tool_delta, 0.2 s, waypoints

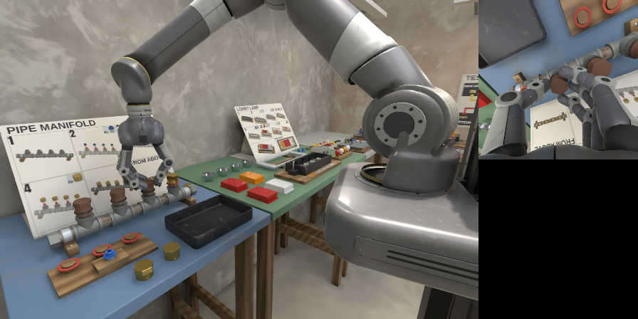R -255 238 638, 0 100 0, -94 0 -34, 32, tips 0 -26 175, 30 9 173, 0 30 179, -30 10 173. Base. Camera 1199, 0 27 96, 100 1 0

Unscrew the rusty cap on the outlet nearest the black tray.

R499502499500500447485t500507498i500500500m500499500r500500500 B500500500
